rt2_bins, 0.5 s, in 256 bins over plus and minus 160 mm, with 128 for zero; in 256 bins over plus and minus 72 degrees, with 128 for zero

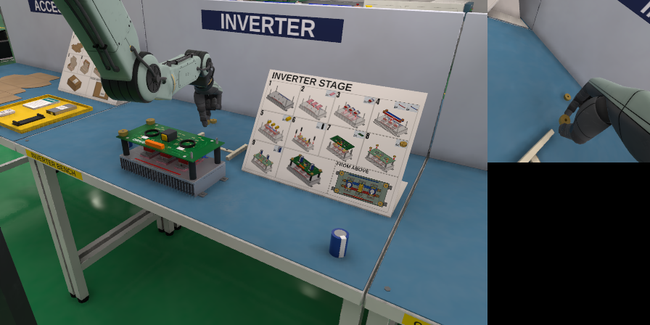R 655 355 56, 4 3 -100, 83 56 5, 9, tips 20 35 149, 21 72 150, 8 54 76, -14 51 68. Base. Camera -108 -586 517, 63 62 -46, 71 -71 0

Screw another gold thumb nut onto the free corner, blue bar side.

0 78 54 159 128 129 136 255 128 128 128 128 128 128 128 128 128 128 128 128 128 128 128
